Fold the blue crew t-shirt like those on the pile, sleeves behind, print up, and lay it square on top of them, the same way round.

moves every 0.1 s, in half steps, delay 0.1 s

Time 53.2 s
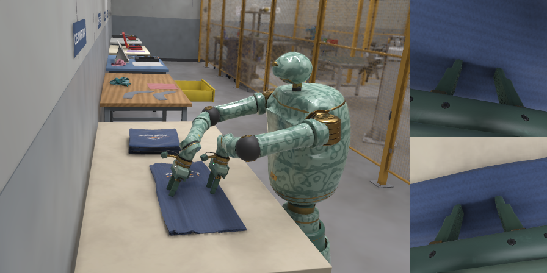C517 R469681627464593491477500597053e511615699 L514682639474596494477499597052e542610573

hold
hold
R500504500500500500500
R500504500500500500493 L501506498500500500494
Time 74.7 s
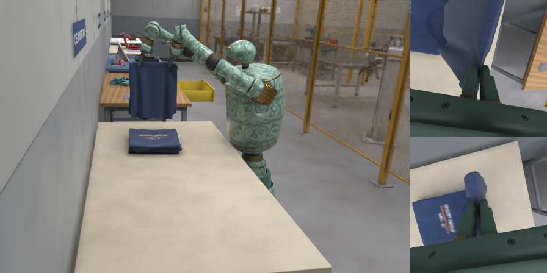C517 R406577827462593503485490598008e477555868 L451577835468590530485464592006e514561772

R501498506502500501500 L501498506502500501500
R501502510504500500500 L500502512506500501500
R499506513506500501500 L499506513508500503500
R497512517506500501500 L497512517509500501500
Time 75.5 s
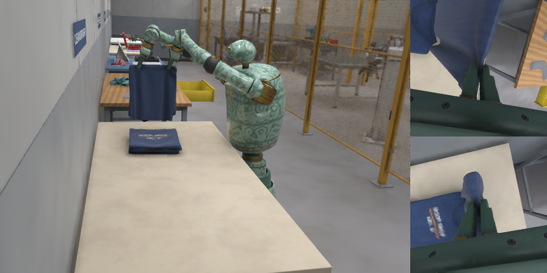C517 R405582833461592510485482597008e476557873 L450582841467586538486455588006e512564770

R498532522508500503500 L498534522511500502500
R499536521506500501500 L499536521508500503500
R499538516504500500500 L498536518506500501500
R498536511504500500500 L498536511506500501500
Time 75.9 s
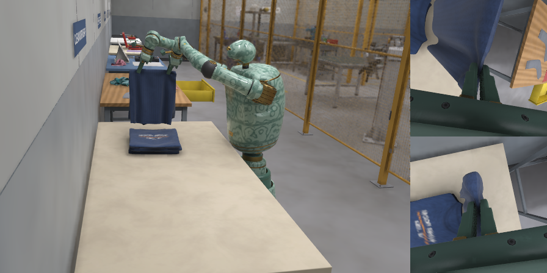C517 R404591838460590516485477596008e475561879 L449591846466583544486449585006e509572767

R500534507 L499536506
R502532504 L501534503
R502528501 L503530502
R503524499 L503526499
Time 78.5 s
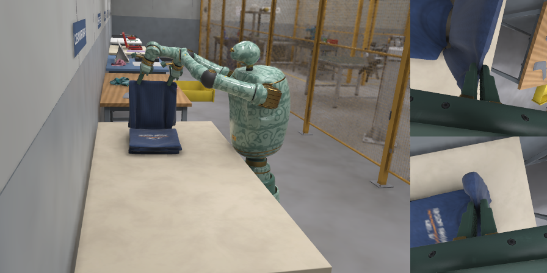C517 R408602814460590517485476596008e477566856 L453602821466582545487448584006e510579736

B504521500
hold
L499500509500500500500
hold
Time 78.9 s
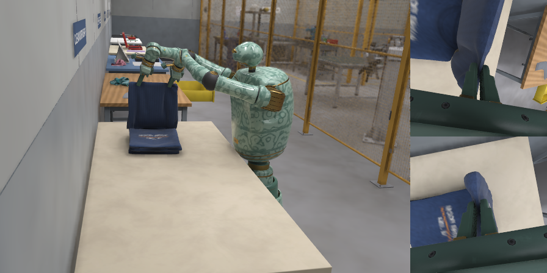C517 R409602806460590517485475596008e478566851 L454602813466582546487448584006e511579731

hold
hold
hold
hold
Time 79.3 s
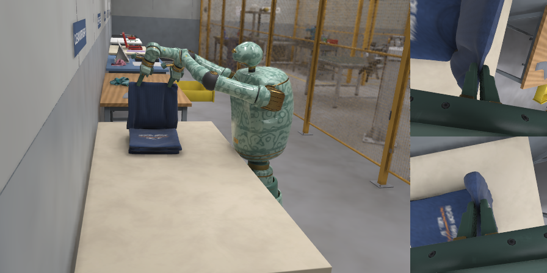C517 R409602806460590517485476596008e478566851 L454602813466582546487448584006e511579731

hold
hold
hold
hold
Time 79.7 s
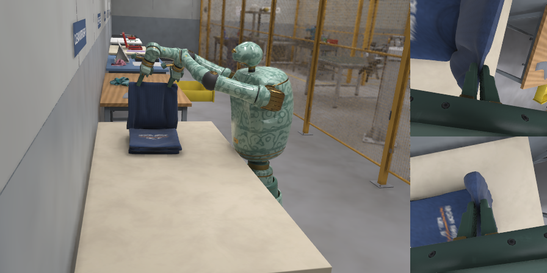C517 R409602807460590517485476596008e478566851 L454602814466582546487448584006e511579731

R504508490 L503508492
R504516482498500499500 L504518482498500499500
R506522475 L504524474496500500500
R505524473497500501500 L505526473496500500500
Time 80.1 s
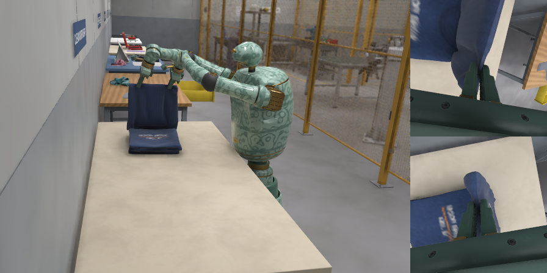C517 R409605803461590516485477596008e477567849 L454606811466583544486449585006e510580727

R507528469 L508528472496500500500
R508532468497500501500 L508530468496500500500
R508534465496500500500 L509534463496500500500
R507536462496498500500 L509538463496500500500
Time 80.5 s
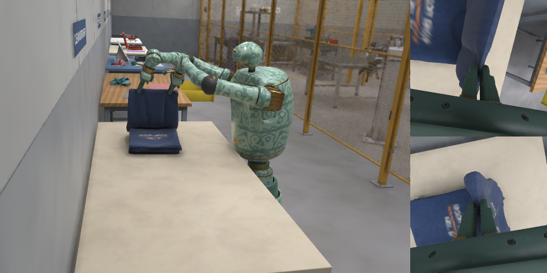C517 R411612797460591514485479597008e475571847 L456613804466584541486452587006e510584720

R508538460496498500500 L508540460494500499500
R509540459 L509542459494500499500
R510542457496500500500 L507542458494500499500
R510544454496500500500 L509544456494500499500
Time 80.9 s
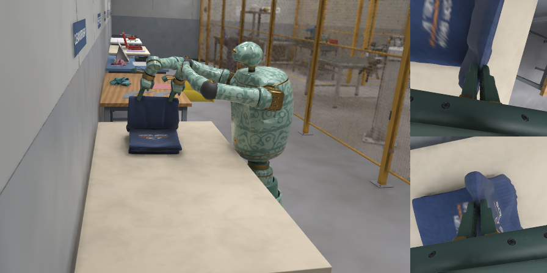C517 R412621787461591511485481597008e473576842 L457622795466586538486456589006e510588711

R509544456496500500500 L509544456494500499500
R510544454496500500500 L509544456492500497500
R510542454496500500500 L510544457492500497500
R509542456496498500500 L510542457494500499500
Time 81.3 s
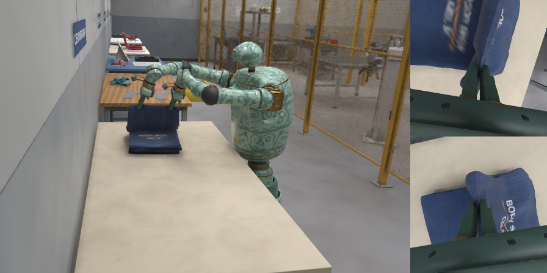C517 R414631778461592509485484598008e472582835 L459632786468589533486461591006e511593704

R507542458496498500500 L509544456494498499500
R509542459496500500500 L509542456494498499500
R509540459 L511540460494500499500
R508538460497500501500 L509538463494500499500
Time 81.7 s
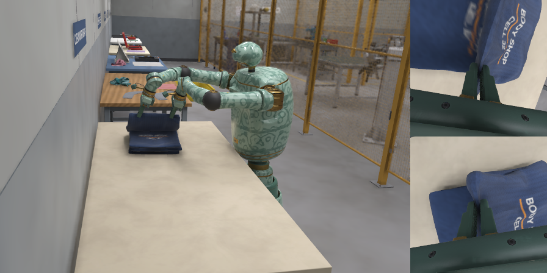C517 R415641768462592506484487598008e471588828 L460641776468590529485464592006e513597696

R508534465496500500500 L508534465494500499500
R508530468 L507532466494500499500
R507528469497498501500 L506530468494500499500
R506526471497498501500 L506528471496500500500
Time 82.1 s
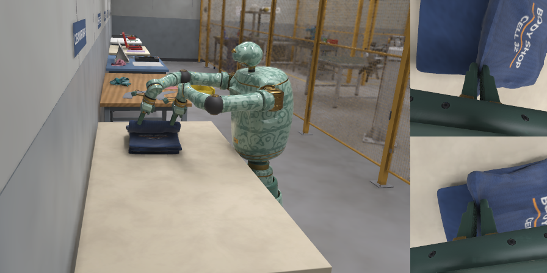C517 R417647762462592505484489598008e472592824 L461648770469591526484468593006e515600693

R504524474497500501500 L508524476496500500500
R504520479497500501500 L505520480
R505510489 L503510488
R502502497
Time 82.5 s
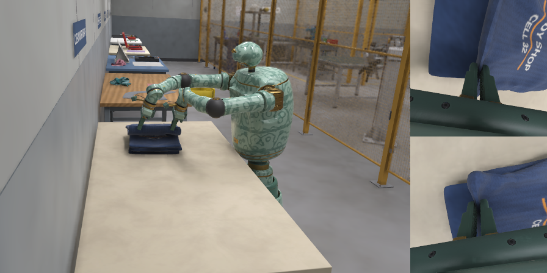C517 R417652757462592503484490598008e473596819 L462653765469592524484470594006e517603689

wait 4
L503498499
R501498498
hold
L501500498
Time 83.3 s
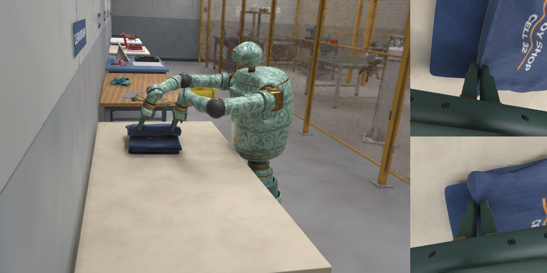C517 R417652757462592503484490598008e473596818 L462653765469592524484470594006e517603689

hold
hold
R500502496 L502500497
R501504491 L501504491
R503508483 L502510482
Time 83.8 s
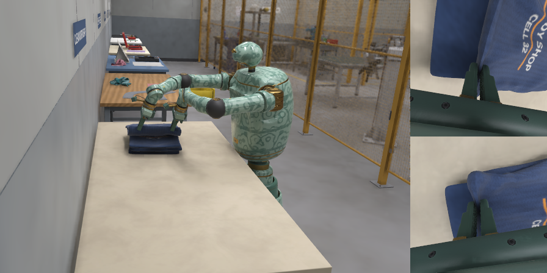C517 R417653756462592503484490598008e473596817 L462653764469592524484470594006e517603688

R502512478 L502514478
R501518472 L502516473
R502520471 L503520469
R503520469 L503522469497500501500
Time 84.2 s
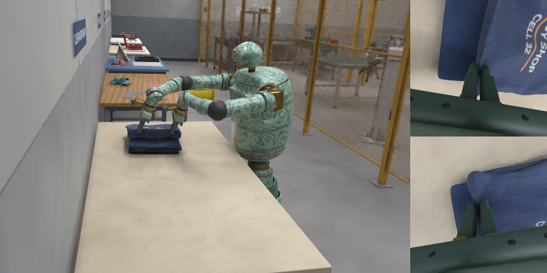C517 R417656752462593503484490598008e475598812 L462656760469592524484470594006e519605685

R503522469 L503522469
R502522471 L502522473
R500520474 L501522475
R502518482 L502518482
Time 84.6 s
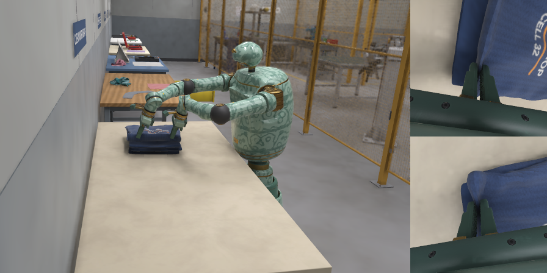C517 R417661745462593503484490598008e480603801 L463662753469592523484471594006e523609680

R502514489 L502514489
R501510494 L500512496
R499506497 L501510498
L501506498
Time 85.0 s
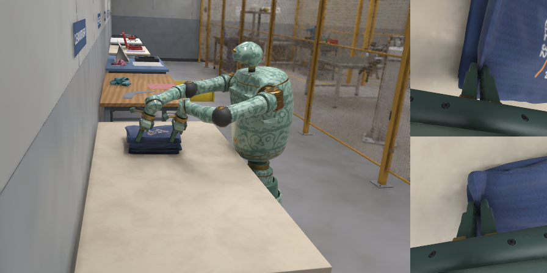C517 R418664743462592503484490598008e482604798 L462664751469592524484470594006e524610679

R500502500
hold
R500502500
hold
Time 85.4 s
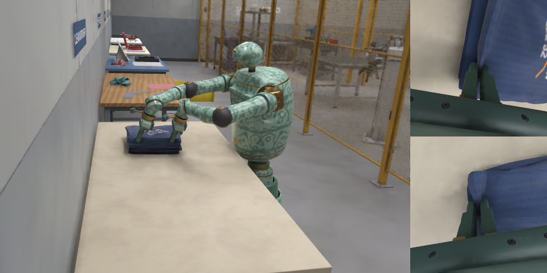C517 R418664743462592503484490598008e482604798 L463664750468592524484470594006e524611679

hold
R501496498498500499508 L501500498498500499510
R499492497498500499520 L502494497498500499522
R500490496 L500492496
R503490495500500500510 L502490497500500500510
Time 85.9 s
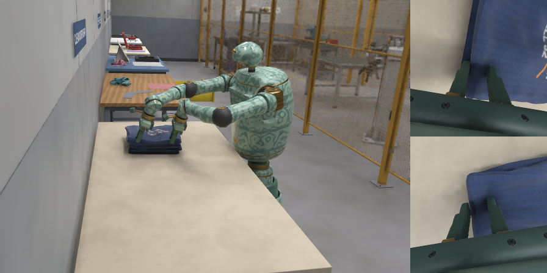C517 R417664742462593503484491598028e482604798 L463664750469592523484471594028e524610679

R503488495 L503490495
R501486494500500500506 L501486494500500500506
R501480494 L501478494
R501470498500500500506 L501470498500500500506
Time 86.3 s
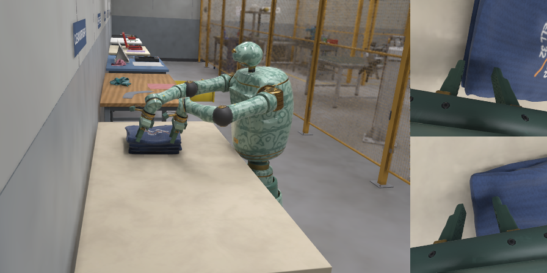C517 R418661741462593503484491598044e483603797 L463662749469592524484471594044e524609678

R502458501 L501458503
R501448506500500500508 L501448506500500500508
R498438511 L499438509
R498436515500500500503 L499436513
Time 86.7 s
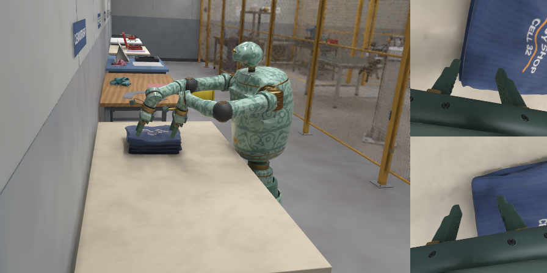C517 R418650741462593502483491598058e481596799 L463650749469592524484470594058e523602678

R501448522 L504452517498500499500
R503464530498500499503 L510470518497500498506
R500468538497502498500 L515476521495500497500
R501466543496500500505 L516474524495500497505
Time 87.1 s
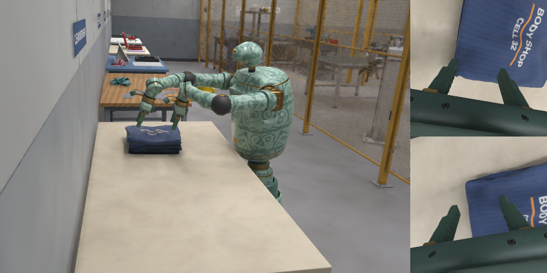C517 R418641746462593502484492598064e478591805 L464643752470593522484472595064e522596680

R504460547495500497500 L518472528493500496500
R503456552495500497506 L520468532494500494506
R501452555495500497500 L522466533494502494500
R503452560495500497506 L524464534493502496506
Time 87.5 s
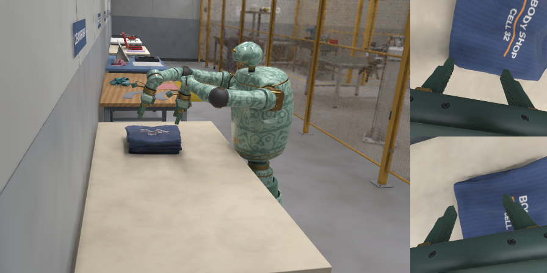C517 R418631758464593498484496599075e473584823 L469636759473595517483478596075e519588686

R504448561495500497500 L525462536492500495500
R503444563495500497506 L525460539492500495506
R502444565493500496500e501482567 L527460540493502493500
R502446565493500496506 L526460537493502493506
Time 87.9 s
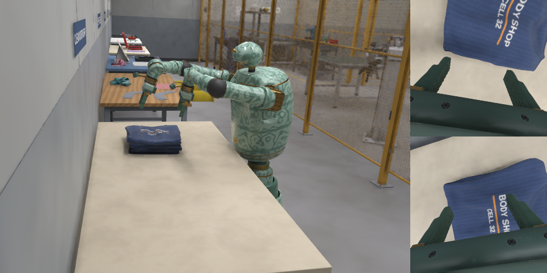C517 R418620772465594493483501599087e472579838 L474628767477597511483485597087e517578695

R501444567495502497500 L526460537492500495500
R502444565495502497505 L526458537492500495505
R504446561495500497500 L526460537492500495500
R503450560495500497505 L523464535493500496505
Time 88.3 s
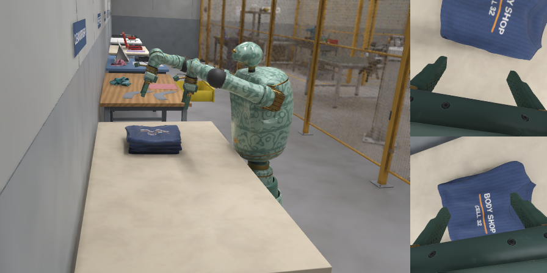C517 R419610784467594489484505599098e474576848 L479620774481598506483491598098e516570702

R502452558495500497500 L522466533494502494500
R503454552495500497504 L522466530494502494504
R504458547497500498500 L521468527493500496500
R501464543497500498503 L517472525495500497500
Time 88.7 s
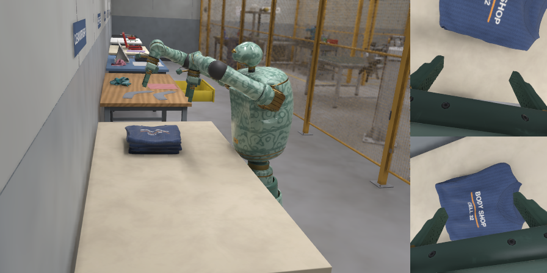C517 R419599796469594485484510598107e477572857 L483613781485599501483496599107e517563711

R500468538496500500500 L515476521495500497500
R502474532 L513480517497500498500
R503482518498500499500 L508490510
L503496502
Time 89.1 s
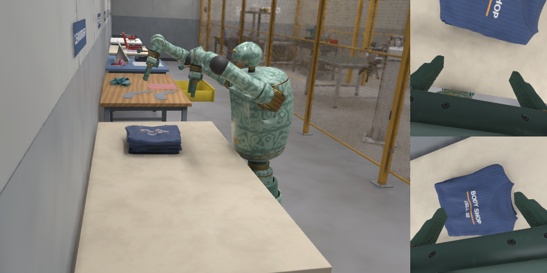C517 R419593804470594483484513598110e480569863 L486608786487599498483500599107e519557718

hold
hold
hold
hold
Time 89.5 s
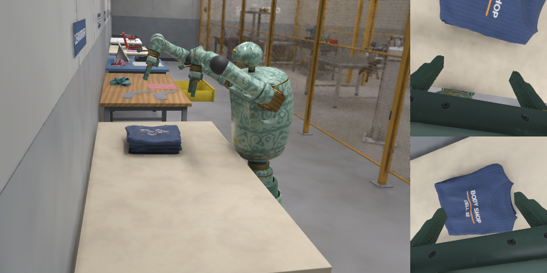C517 R419593804470594483484513598110e480569863 L486608785487599498483500599107e519558718

hold
hold
hold
hold
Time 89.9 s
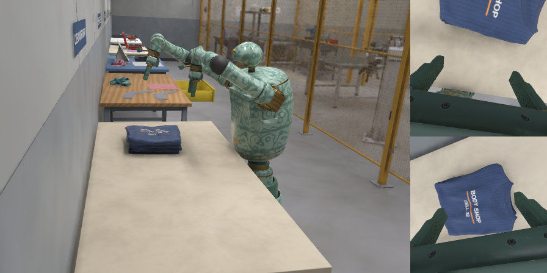C517 R419593804470594483484513598110e480569863 L486608785487599498483500599107e519558718

hold
hold
hold
hold
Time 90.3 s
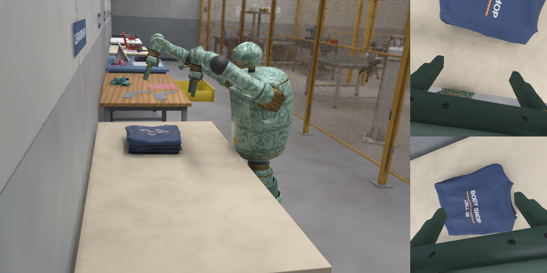C517 R419593804470594483484513598110e480569863 L486608785487599498483500599107e519558718

done
